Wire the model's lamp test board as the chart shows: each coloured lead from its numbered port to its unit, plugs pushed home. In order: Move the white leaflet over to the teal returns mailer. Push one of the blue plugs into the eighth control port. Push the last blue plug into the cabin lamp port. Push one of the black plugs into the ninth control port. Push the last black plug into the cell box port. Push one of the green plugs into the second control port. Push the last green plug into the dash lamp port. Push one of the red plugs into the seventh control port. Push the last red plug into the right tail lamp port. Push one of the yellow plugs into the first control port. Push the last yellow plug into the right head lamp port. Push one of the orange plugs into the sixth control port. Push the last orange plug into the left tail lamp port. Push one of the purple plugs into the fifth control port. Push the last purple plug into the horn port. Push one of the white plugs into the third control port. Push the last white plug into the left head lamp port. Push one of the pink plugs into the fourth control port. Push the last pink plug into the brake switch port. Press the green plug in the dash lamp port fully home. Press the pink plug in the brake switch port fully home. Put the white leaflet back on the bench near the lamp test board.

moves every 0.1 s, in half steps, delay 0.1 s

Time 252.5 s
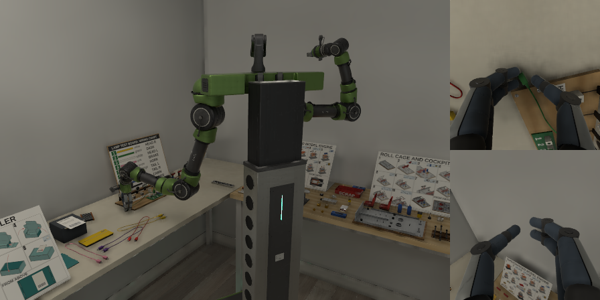C515 R628494748507513599600492495015t500484645i512516647m488515647e664567701 L363693674498600495444502583019t500519645i512483647m488483647e452646626

L500514500500500500500
hold
hold
hold
hold
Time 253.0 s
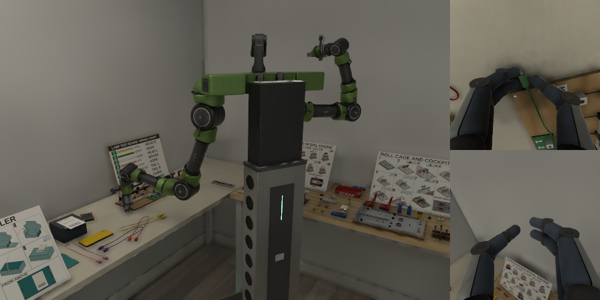C515 R628494748507513599600492495015t500484645i512516647m488515647e664567702 L363695675497600496444502583018t500518645i512483647m488483647e452647626

hold
Lt500492500m500509500
Lt500481496m500520492
L501506496m500518492
Lt500487496m500513493
Lt500490496i500502499
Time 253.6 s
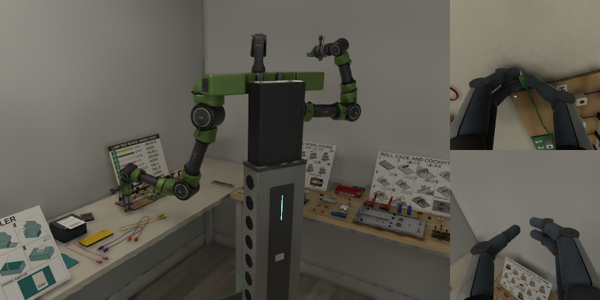C515 R628494748507513599600492494015t500484645i512516647m488515647e664567702 L363695675497600496444502583006t500509645i512482647m488490645e452647626

Lt500491497m501514493
Lm501514493
hold
hold
L501488496
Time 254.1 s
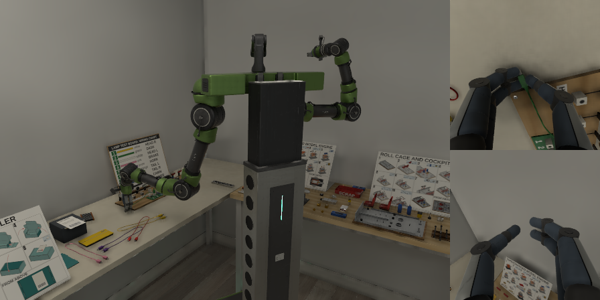C515 R628494748507513599600492494015t500484645i512516647m488515647e664567701 L363695675497600496444502583006t500509645i512483646m488489645e452647626

L501468496
L499440496
L497420497500502500500
L490434491497514503500
L483458485497528505500
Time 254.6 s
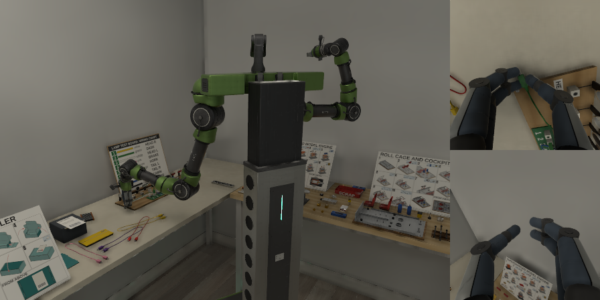C515 R628494748507513599600492495015t500484645i512516647m488515647e664567701 L363688675497600495444502583006t500509645i512483646m488489645e452646626

L478484480494538509500
L477496478494544509500
L479500478493546511500
L481500479493546511500
L481498479493546511500
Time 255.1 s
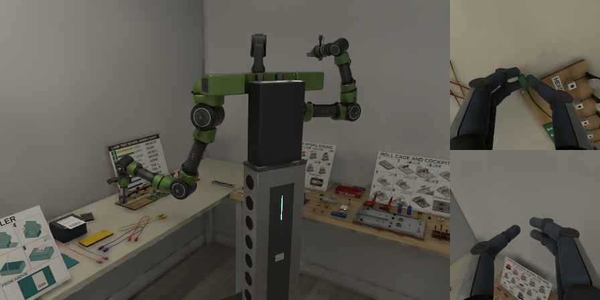C515 R628494748507513599600492495015t500484645i512516647m488515647e664567701 L360683672491599493464503593006t500509645i512483646m488489645e449645626

L483498479494546509500
L482498481494546509500
L482498481494546509500
L481498479494546509500
L479498476496546509500
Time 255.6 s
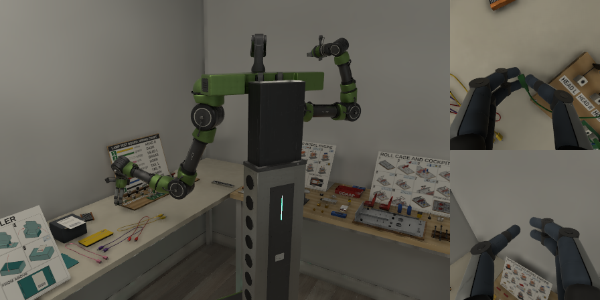C515 R628494748507513599600492495015t500484645i512516647m488515647e664567701 L356683668482598493495507600006t500509645i512483646m488489645e446645625

L476500473495546511500
L474506471495544511500
L481530477496532507500
L489554485
L496564493
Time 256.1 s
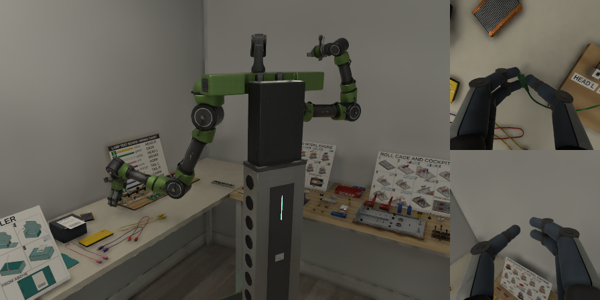C515 R628494748507513599600492495015t500484645i512516647m488515647e664567701 L351684663473596496524511597006t500509645i512483646m488489645e443643624

L499560498
L500544498
L500532498
hold
hold
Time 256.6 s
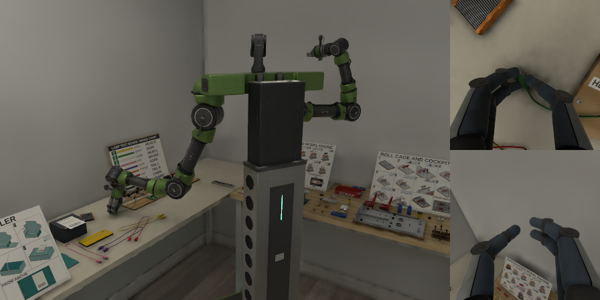C515 R628494748507513599600492495015t500484645i512516647m488515647e664567701 L351694663473596496526511596006t500509645i512483646m488489645e444644624

hold
hold
hold
hold
L500506498500502500500t500494498m500511495
Lt500498499i500501500m500504498
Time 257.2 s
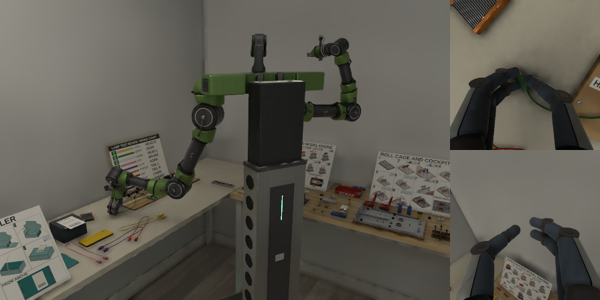C515 R628494748507513599600492495015t500484645i512516647m488515647e664567702 L351695663473596496527511596005t500508645i512483646m488489645e444644624

Lt500501500i500499500m500499500
Lt500503500i500497500m500498500
Lt500504500i500496500m500498500
Lt500506501i500495500m500497500
Lt500512501i500495500m500494501
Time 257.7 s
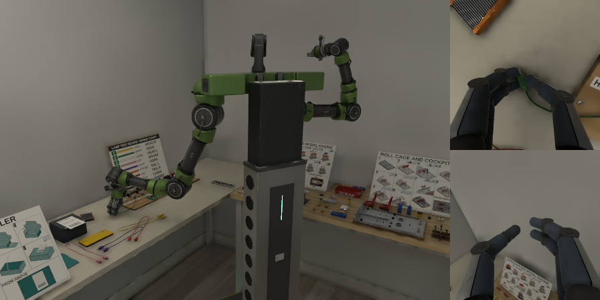C515 R628494748507513599600492495015t500484645i512516647m488515647e664567702 L351695663472596496527511595008t500509644i512481646m488486645e444644624

Lt500514501i500498500m500493501
Lt500515502i500502500m500492501
Lt500513502i500505500m500494501
Lt500506502i500501500m500498501
L500506498t500497500i500502499m500505499
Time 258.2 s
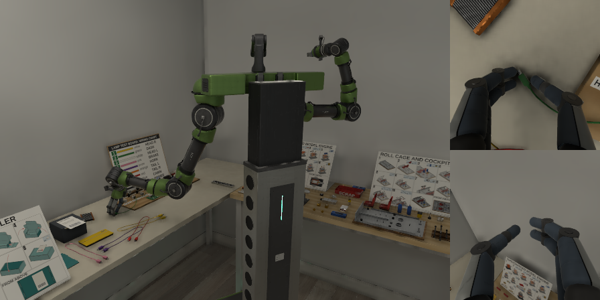C515 R628494748507513599600492495015t500484645i512516647m488515647e664567702 L351695663472596497527511596023t500519644i512479646m488478646e444644624

Lt500488497i500507497m500512497
Lt500481493i500513495m500517494
Li500512496
Lt500494498i500505499m500506499
Lt500503502i500499501m500501501
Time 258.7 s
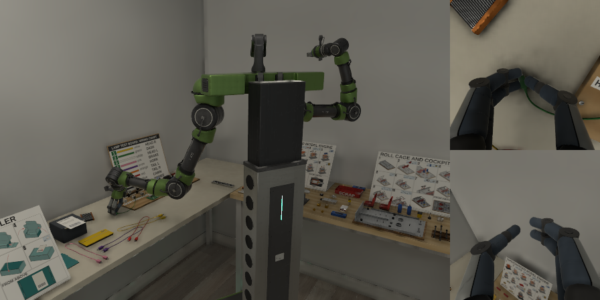C515 R628494748507513599600492494015t500484645i512516647m488515647e664567702 L351695663473596496527511595003t500507640i512487643m488487643e444644624

Lt500506504i500496502m500498502
Lt500506503
L500494498
L499486498t500503502i500498501
L499466498t500506502m500496502
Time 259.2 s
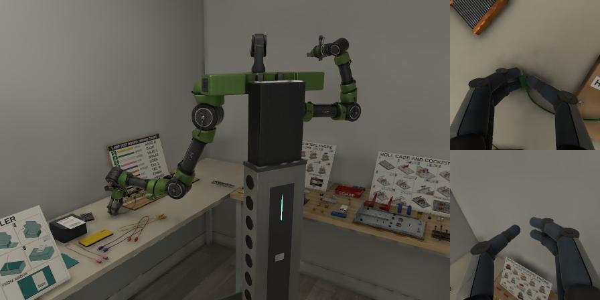C515 R628494748507513599600492495015t500484645i512516647m488515647e664567702 L351695663473596496527512595010t500512643i512484645m488486645e444644624

L499446498t500506501i500498501m500496501
L500418498t500505501
L500398498
L500390498
L500398498
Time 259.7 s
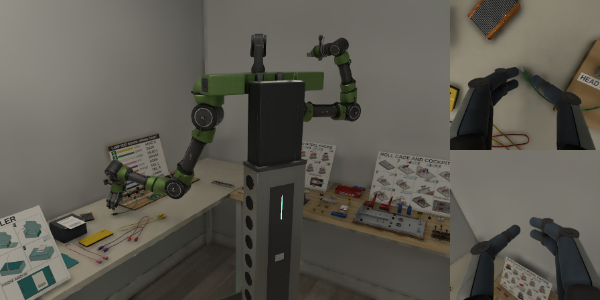C515 R628494748507513599600492494015t500484645i512516647m488515647e664567701 L351684663472596496527511595020t500519645i512482646m488482646e443643624

L500428498
hold
hold
hold
L499498498
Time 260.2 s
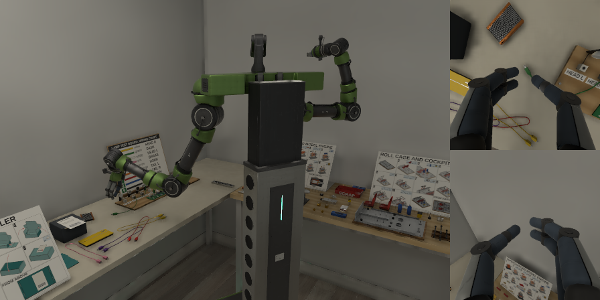C515 R628494748507513599600492494015t500484645i512516647m488515647e664567701 L351671663473596496527511596020t500519646i512482646m488482646e440642625

hold
L500502500500498502500t500499500
L508512508496498516500t500496498i500503499m500503499
L516526517491496529500t500499500i500501500m500501500
L523534522488496540500
L526534521486494546500
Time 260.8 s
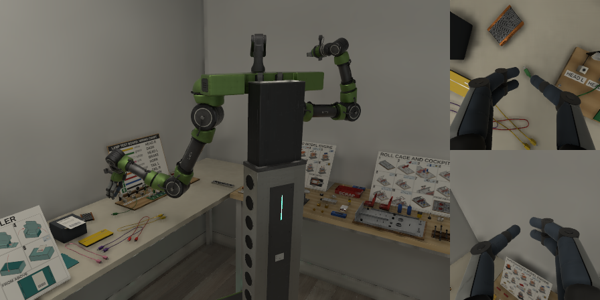C515 R628494748507513599600492494015t500484645i512516647m488515647e664567701 L352672664467594494526515596017t500517645i512483646m488483646e443643625

L524530519486494548500
L523526514486494548500
L522522512488494548500
L520518509488494548500
L518516509489496551500
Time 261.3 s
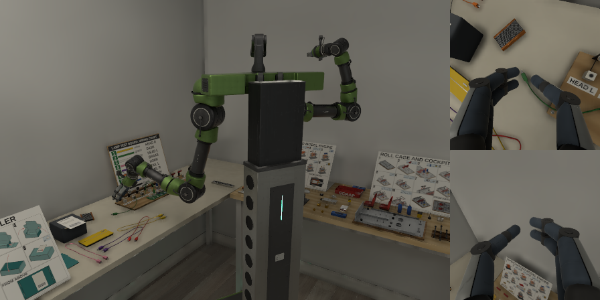C515 R628494748507513599600492494015t500484645i512516647m488515647e664567701 L355678668441579484515530594019t500518646i512483646m488483646e461649623

L513516505490498547500
L501534496493500535500
L489550485
L486548482
hold
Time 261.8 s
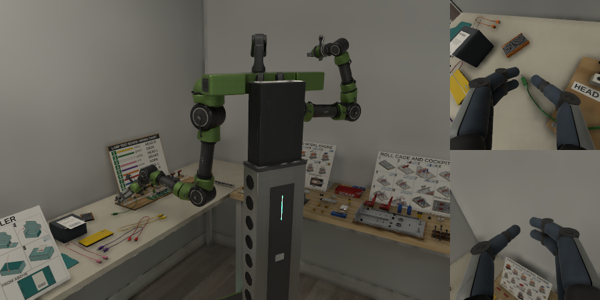C515 R628494748507513599600492494015t500484645i512516647m488515647e664567702 L357682668422558478503539592019t500518646i512483646m488483646e472651618

hold
hold
L499500498500500500500
hold
L497502497
L492518492
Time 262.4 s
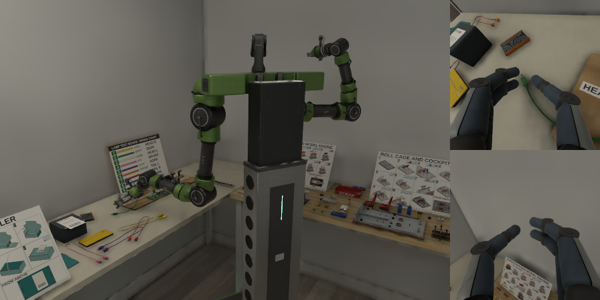C515 R628494748507513599600492495015t500484645i512516647m488515647e664567702 L356686667421557478503539592019t500518646i512483646m488483646e472651618

L485536486
L482542481
L480538481
L485528484
L492522490
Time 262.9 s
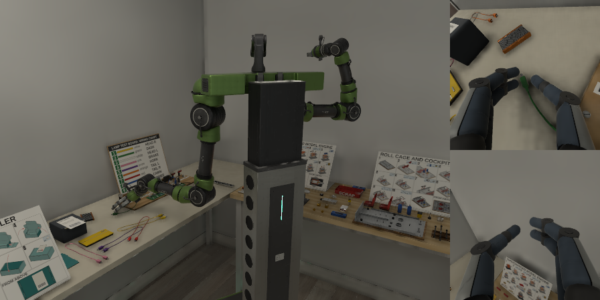C515 R628494748507513599600492495015t500484645i512516647m488515647e664567702 L353692664421557478503539592019t500518646i512483646m488483646e471651618

L497516495
L499514498
hold
hold
hold
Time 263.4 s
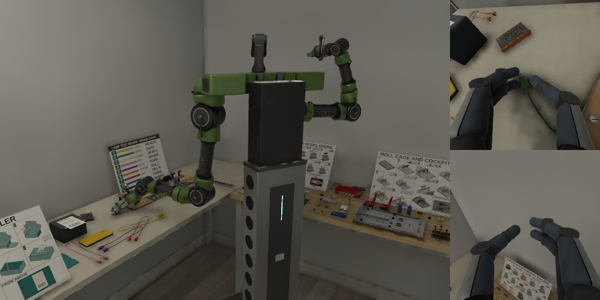C515 R629494748507513599600492494015t500484645i512516647m488515647e664567702 L352694664421557478503539592017t500516645i512483646m488483646e471651618

Lt500503501
hold
Lt500504501
Lt500501500m500509500
Lt500491500m500518493
Lt500481495m500519492
Lt500483496m500514493
Lm500519490
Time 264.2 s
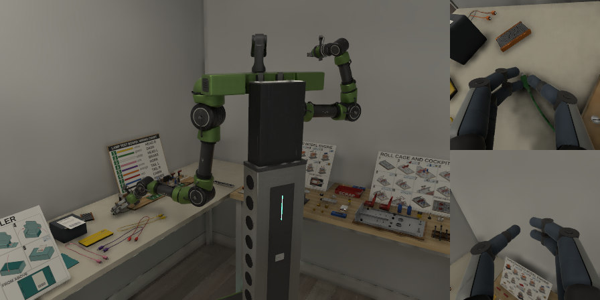C515 R628494748507513599600492495015t500484645i512516647m488515647e664567702 L352695664421557478503539592007t500511645i512483646m488491645e471651618

Lt500489496
hold
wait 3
L500488498
L500470498
L499440498
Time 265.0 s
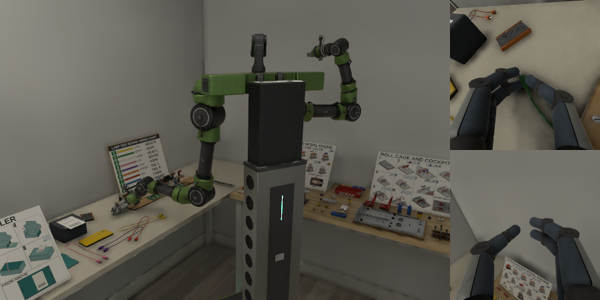C515 R628494748507513599600492495015t500484645i512516647m488515647e664567702 L352694664421557478503539592006t500509645i512483646m488490645e471651618

L500422498498500500500
L501432502488510499500
L504456509478520498500
L504478516468528498500
L504488517464532497500
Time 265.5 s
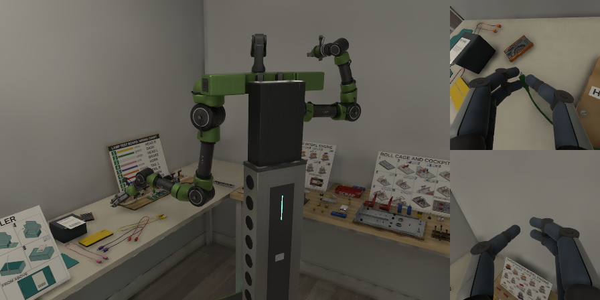C515 R628494748507513599600492494015t500484645i512516647m488515647e664567702 L353683665420556479508545589006t500509645i512483646m488490645e470651619

L503494519462534496500
L505494520464536497500
L507494520464536497500
L507492520464536497500
L507492522463536499500
